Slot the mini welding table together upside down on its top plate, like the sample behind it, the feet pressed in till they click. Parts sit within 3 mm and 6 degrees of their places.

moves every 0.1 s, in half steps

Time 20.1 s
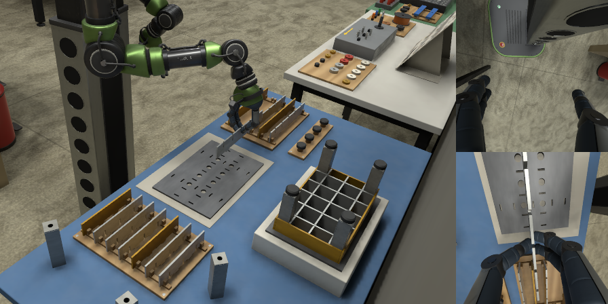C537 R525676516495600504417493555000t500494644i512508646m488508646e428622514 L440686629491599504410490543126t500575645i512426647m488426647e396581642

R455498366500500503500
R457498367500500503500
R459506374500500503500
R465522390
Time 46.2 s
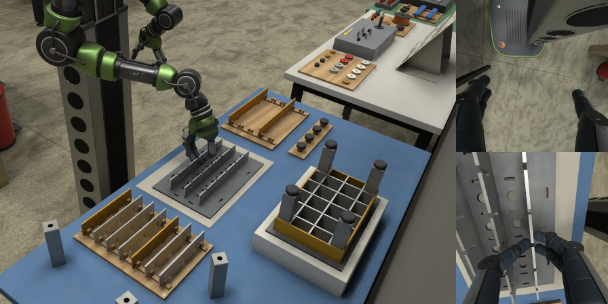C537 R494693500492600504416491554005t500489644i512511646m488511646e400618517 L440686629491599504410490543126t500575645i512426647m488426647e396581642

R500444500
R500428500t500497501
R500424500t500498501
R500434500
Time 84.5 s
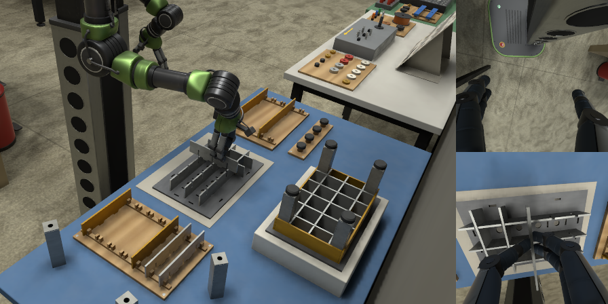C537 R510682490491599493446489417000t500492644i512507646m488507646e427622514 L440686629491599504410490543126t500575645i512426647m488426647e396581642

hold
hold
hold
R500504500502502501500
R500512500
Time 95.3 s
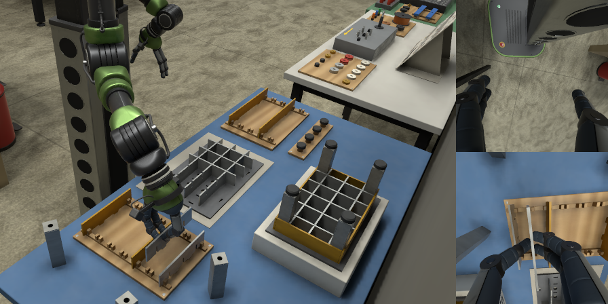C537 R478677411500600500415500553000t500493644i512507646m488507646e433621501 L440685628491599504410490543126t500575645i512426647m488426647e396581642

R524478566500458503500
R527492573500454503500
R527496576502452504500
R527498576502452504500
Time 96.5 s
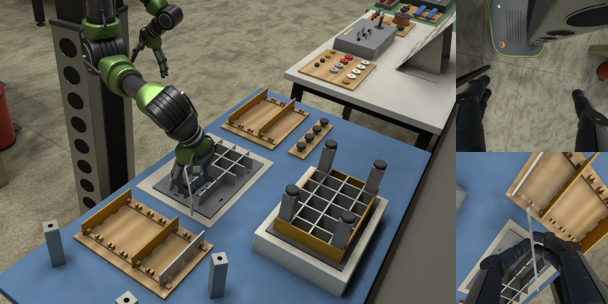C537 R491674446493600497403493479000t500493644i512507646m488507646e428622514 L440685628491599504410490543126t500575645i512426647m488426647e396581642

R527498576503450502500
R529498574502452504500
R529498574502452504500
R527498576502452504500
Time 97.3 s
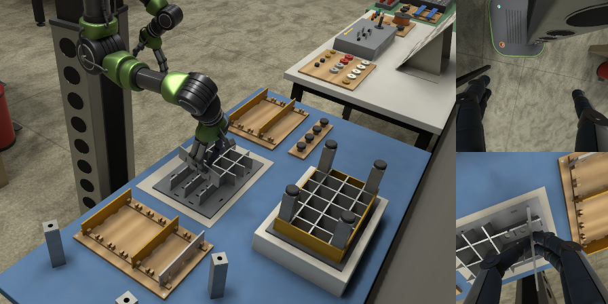C537 R500674470491599494428489431000t500493644i512507646m488507646e426622515 L440686629491599504410490543126t500575645i512426647m488426647e396581642

R523514568502458504500
R520530555503466502500
R513542536502478501500
R507546517
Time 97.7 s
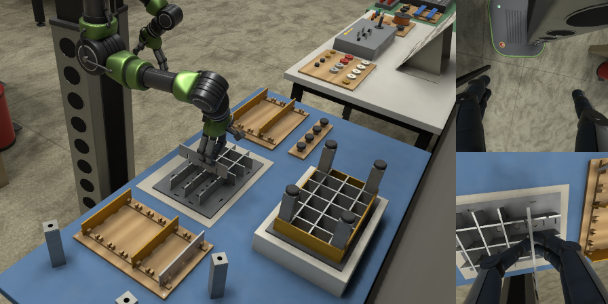C537 R503678479491599493444489418000t500493644i512507646m488507646e426622515 L440686629491599504410490543126t500575645i512426647m488426647e396581642

R503534507
hold
hold
hold
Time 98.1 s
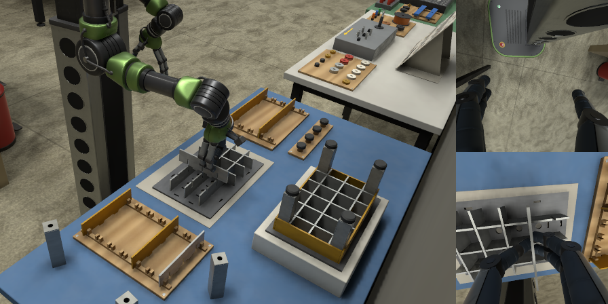C537 R504683480491599493446489417000t500493644i512507646m488507646e426622515 L440685629491599504410490543126t500575645i512426647m488426647e396581642

hold
R498504499502500501500
R498512499503502502500
R498520499
R501524498
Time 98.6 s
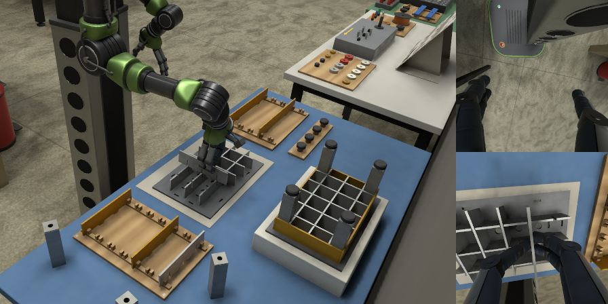C537 R503684480490599494445490417000t500493644i512507646m488507646e426622515 L440686629491599504410490543126t500575645i512426647m488426647e396581642

R500524500
R500524500
R500522500
R500520500
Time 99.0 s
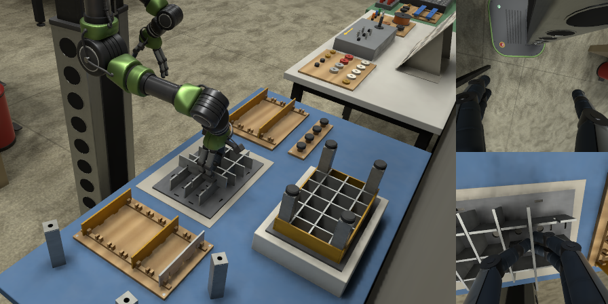C537 R503689480490599494445490417000t500493644i512507646m488507646e427622514 L440686629491599504410490543126t500575645i512426647m488426647e396581642

hold
hold
hold
hold
R500506500501500498500
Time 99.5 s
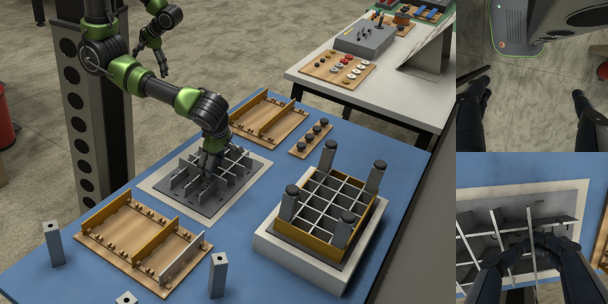C537 R503690480490599494445490417000t500493644i512507646m488507646e427622514 L440686629491599504410490543126t500575645i512426647m488426647e396581642

R500512500504500498500
R500516500
R500512500
R500508500495500504500
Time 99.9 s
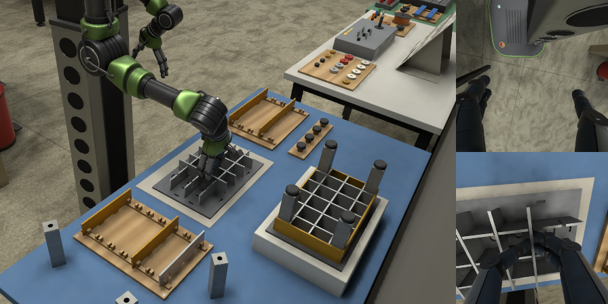C537 R503693480491600496445492417000t500493644i512507646m488507646e427622514 L440686629491599504410490543126t500575645i512426647m488426647e396581642

R502504501491500506500
R500504503492500504500t500522488m500478488
R500504500500500500500
R498502499504500498500
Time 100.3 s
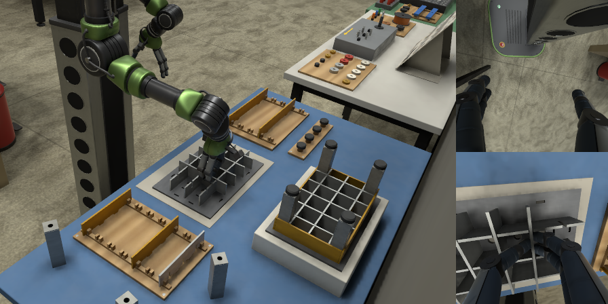C537 R503693480489599492445488417000t500493644i512507646m488507646e427622514 L440686629491599504410490543126t500575645i512426647m488426647e396581642

hold
hold
hold
R500502500t500517491i500484492m500483491
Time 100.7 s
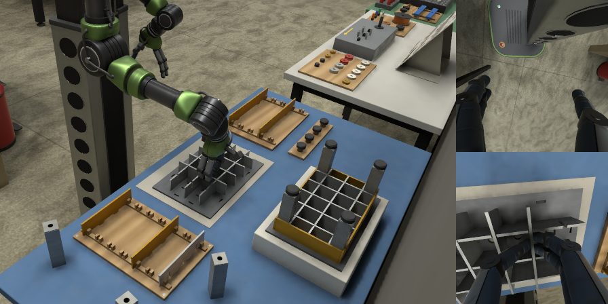C537 R503694480490599494445490417000t500492644i512507646m488507646e427622514 L440686629491599504410490543126t500575645i512426647m488426647e396581642

R500504500t500506498i500494498m500494498
Rt500499500i500501500m500501500
R500500500t500498500i500502500m500502500
R500494500t500497500i500503500m500503500
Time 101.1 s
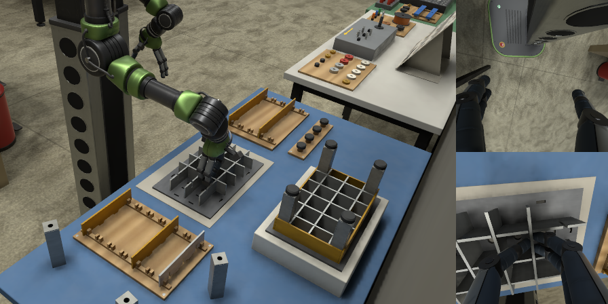C537 R503694480490599494445490417002t500490645i512509646m488509646e427622514 L440686629491599504410490543126t500575645i512426647m488426647e396581642

R500480500t500496500i500504500m500504500
R498450499t500494500i500505500m500505500
R497426493500504500500t500496500
R494426474500516497500i500503500m500503500
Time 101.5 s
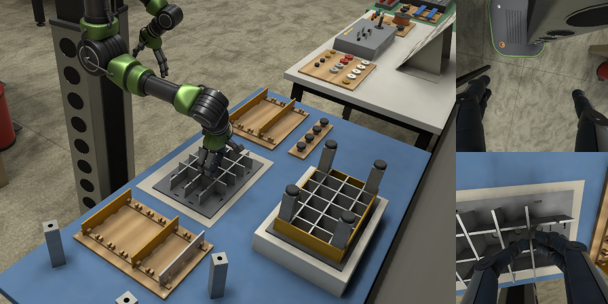C537 R503686479490599494444490418012t500485645i512514646m488514646e427622514 L440686629491599504410490543126t500575645i512426647m488426647e396581642

R489442450500530497500
R484466432500542497500
R482484421500548497500
R480494417500548497500t500499500
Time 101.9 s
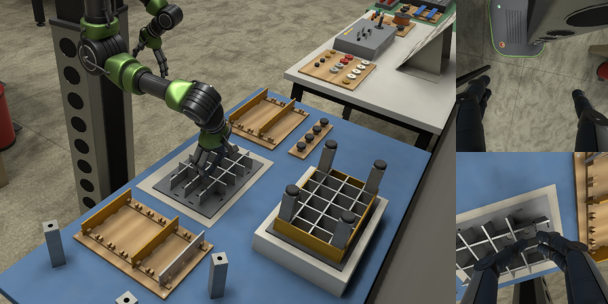C537 R501680469491600496427491432013t500484645i512515646m488515646e427622514 L440686629491599504410490543126t500575645i512426647m488426647e396581642

R481498416498548496500t500499501
R481500416498550496500
R480500417498550496500
R480500417497550498500
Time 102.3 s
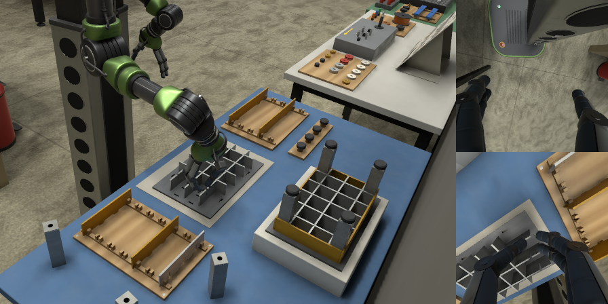C537 R498680455493600498411493455015t500483646i512515646m488515646e429622513 L440686629491599504410490543126t500575645i512426647m488426647e396581642

R480500417497550498500
R481500416497550498500
R481500416498550496500
R480498417498548496500
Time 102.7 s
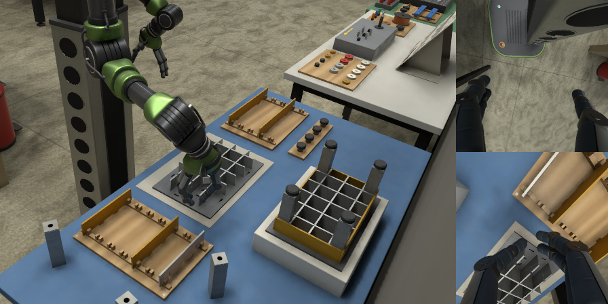C537 R495681442494600499402494481015t500483646i512515646m488515646e431622510 L440685629491599504410490543126t500575645i512426647m488426647e396581642

R480498417498548496500
R480498417498548496500
R480500417498550496500
R480500417498550496500
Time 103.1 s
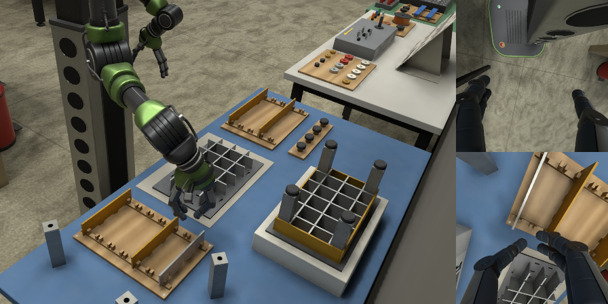C537 R492680428496600501400496508015t500483646i512515646m488515646e433622505 L440685628491599504410490543126t500575645i512426647m488426647e396581642

R482500419498550496500
R482498419498550496500
R482498419498550496500
R482500419497548498500
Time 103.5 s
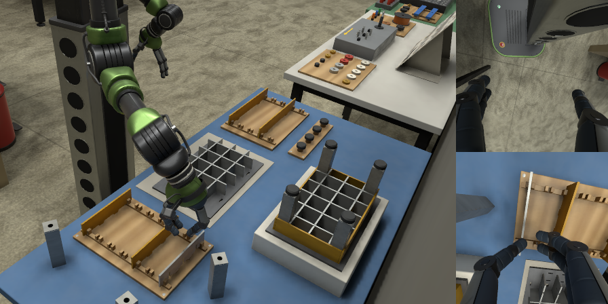C537 R489681415499600501407498536015t500483646i512515646m488515646e435621499 L440685628491599504410490543126t500575645i512426647m488426647e396581642

R481506423497546498500
R483526437498538499500
R489548453498528499500
R494558474498516499500
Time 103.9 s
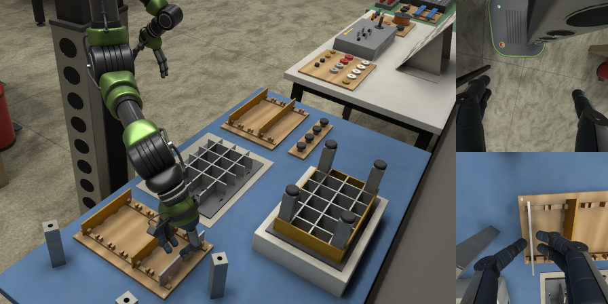C537 R486685405500600501416499554015t500483646i512515646m488515646e437620493 L440685628491599504410490543126t500575645i512426647m488426647e396581642

R496556488498508499500
R497538498
R499520502
hold
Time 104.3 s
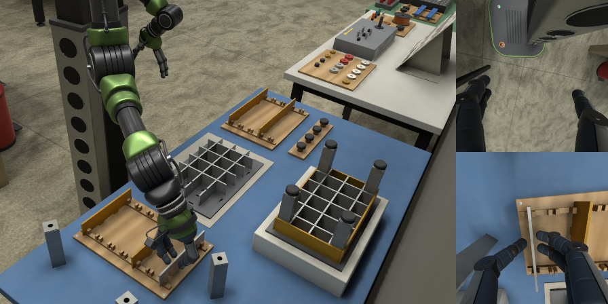C537 R486691404500600500417500556015t500483646i512515646m488515646e437619491 L440685628491599504410490543126t500575645i512426647m488426647e396581642

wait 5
R500498503
hold
hold
hold
Rt500505500i500497500m500496500
Rt500506500i500496500m500495500
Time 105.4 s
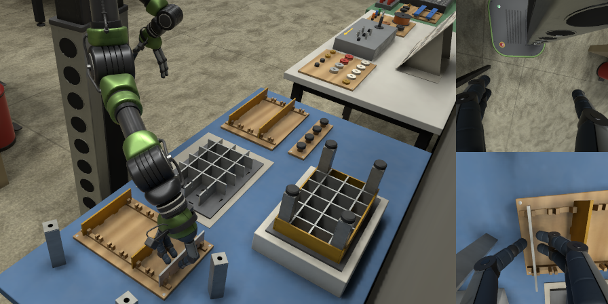C537 R486691404500600500417500556013t500484646i512514646m488515646e437619491 L440685628491599504410490543126t500575645i512426647m488426647e396581642

Rt500506500
Rt500506500i500496500m500495500
Rt500506500i500496500m500495500
Ri500496500m500495500
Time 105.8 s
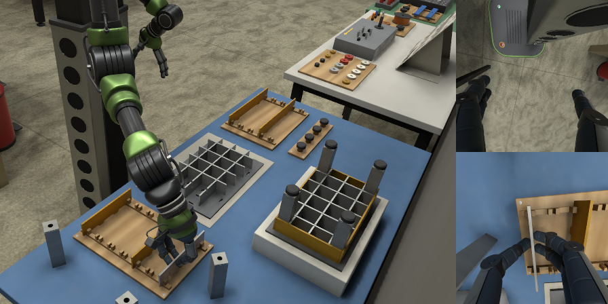C537 R486691404500600500417500556002t500491646i512510646m488510647e437619491 L440685628491599504410490543126t500575645i512426647m488426647e396581642

Rt500502499i500500501m500499499
Rt500511494i500493497m500491496
Rt500521487i500485492m500484491
Rt500527482i500478488m500477488
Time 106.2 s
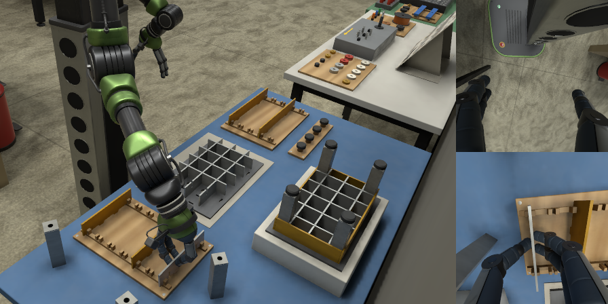C537 R486691404500600500417500556000t500493645i512509646m488509647e437619491 L440685628491599504410490543126t500575645i512426647m488426647e396581642

Rt500526484i500479489
Rt500525485
Rt500524485
hold
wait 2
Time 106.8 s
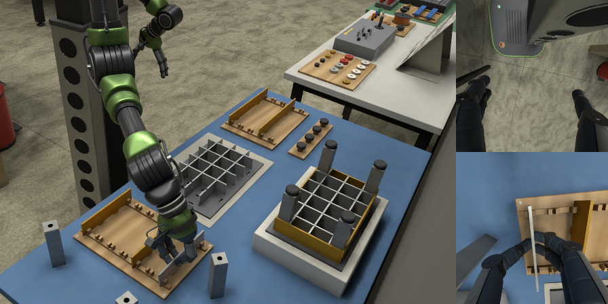C537 R486692404500600500417500556000t500494644i512509646m488509646e437619491 L440685628491599504410490543126t500575645i512426647m488426647e396581642

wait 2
R500490500
R500466500
R499436502
R501412506500498500500
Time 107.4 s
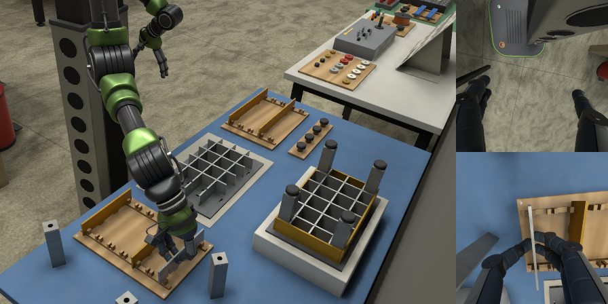C537 R486688404500600500417500556000t500494644i512509646m488509646e437619492 L440685628491599504410490543126t500575645i512426647m488426647e396581642

R502404511500494500500
R505424528500482503500
R508452547500470503500
R511478561502458504500
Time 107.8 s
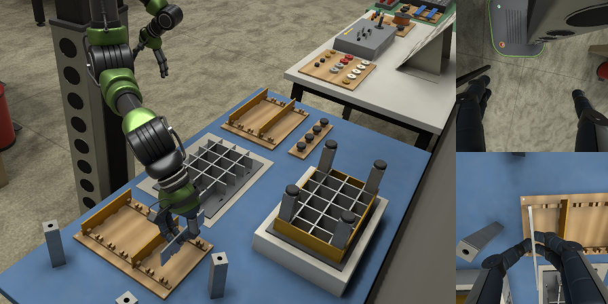C537 R486675407499600500413500549000t500494644i512509646m488509646e436620495 L440685628491599504410490543126t500575645i512426647m488426647e396581642

R512492570502454504500
R512496570502452504500
R511498571502452504500
R512498570500452503500
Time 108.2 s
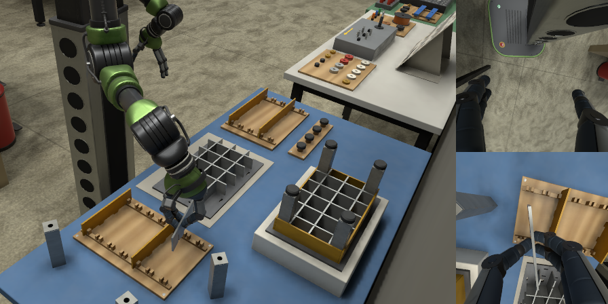C537 R488674418497600500403497525000t500494644i512509646m488509646e435621500 L440685628491599504410490543126t500575645i512426647m488426647e396581642

R511498571500452503500
R512498570500452503500
R511498571502452504500t500523486i500479489m500477488
R512498570502452504500
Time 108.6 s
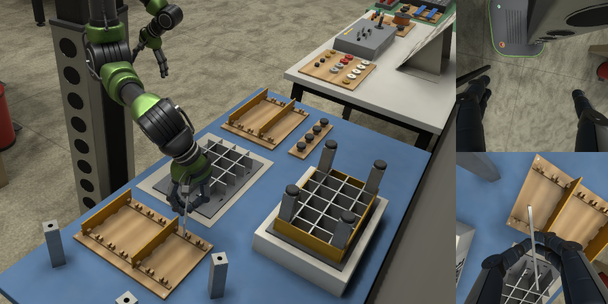C537 R490674429495600498400495498000t500494644i512509646m488509646e433622505 L440685628491599504410490543126t500575645i512426647m488426647e396581642

R512498570502452504500
R512498570502452504500
R512498570502452504500
R511498571502452504500
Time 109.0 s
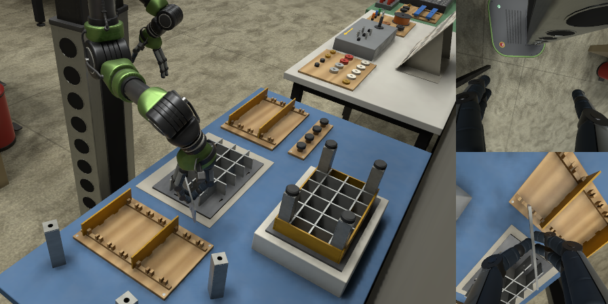C537 R492674440493600497404493472000t500494644i512509646m488509646e431622509 L440685628491599504410490543126t500575645i512426647m488426647e396581642

R511500571502452504500
R511498571502452504500
R512498570502452504500
R512498570502452504500
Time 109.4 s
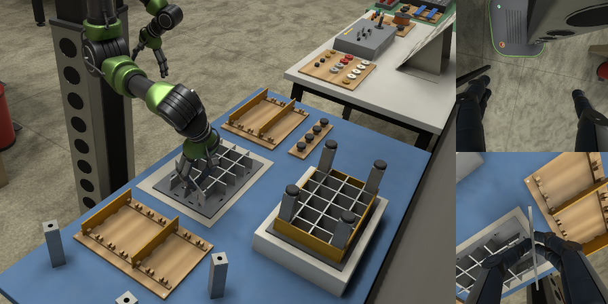C537 R494674452492600496415491447000t500494644i512509646m488509646e429622512 L440685628491599504410490543126t500575645i512426647m488426647e396581642

R512498570502452504500
R512498570502452504500
R510502569502452504500
R509514563502458504500
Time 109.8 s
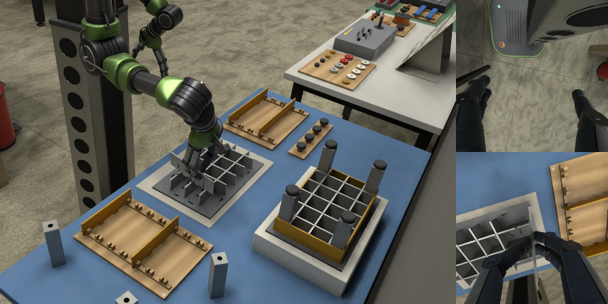C537 R496674463491599494433489427000t500494644i512509646m488509646e428622514 L440685629491599504410490543126t500575645i512426647m488426647e396581642

R508528552500464503500
R505540535
R503544520502488501500
R500534507
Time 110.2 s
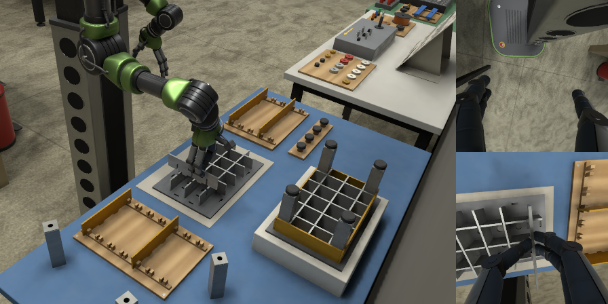C537 R497680469491599492445489417000t500494644i512509646m488509646e426622515 L440686629491599504410490543126t500575645i512426647m488426647e396581642

Rt500523487i500478488
R500506500
hold
hold
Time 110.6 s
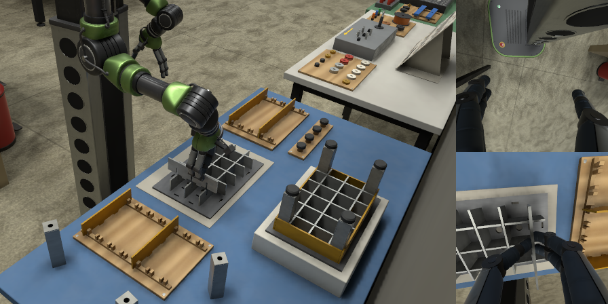C537 R497682470491599493446489417000t500494645i512508646m488508646e426622515 L440686629491599504410490543126t500575645i512426647m488426647e396581642

hold
R502504501
R502512501502500501500
R502520501
R500524500
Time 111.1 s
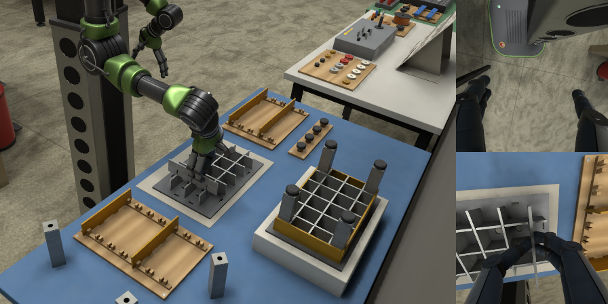C537 R497685470491599494446490417000t500494645i512508646m488508646e427622514 L440686629491599504410490543126t500575645i512426647m488426647e396581642

R499524502
R500524500
R500522500
R500518500
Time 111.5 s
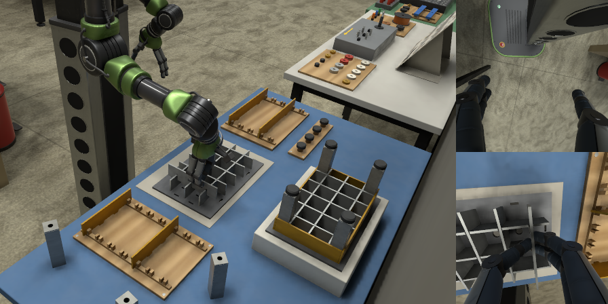C537 R497689470491599494446490417000t500494645i512508646m488508646e427622514 L440686629491599504410490543126t500575645i512426647m488426647e396581642

R500512500
hold
hold
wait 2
R500506500501500498500
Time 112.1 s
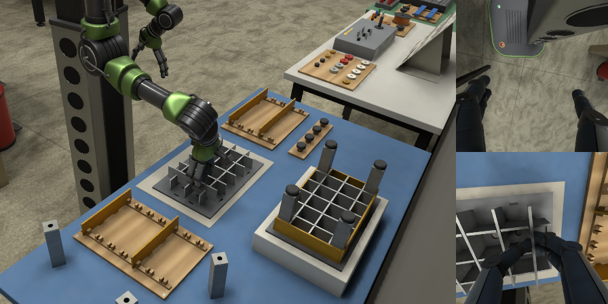C537 R497690470491599494446490417000t500494645i512508646m488508646e427622514 L440686629491599504410490543126t500575645i512426647m488426647e396581642

R500512500
R500514500504500498500
R500512500t500522488m500477487
R500508503498500503500
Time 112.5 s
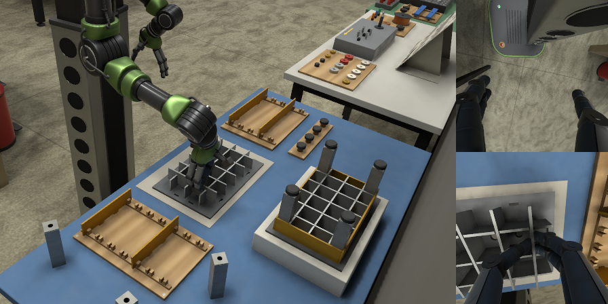C537 R497692470492600495446491416000t500494645i512508646m488508646e428622514 L440686629491599504410490543126t500575645i512426647m488426647e396581642

R500504503490500508500
R500504503492500504500
R500504500500500500500
hold
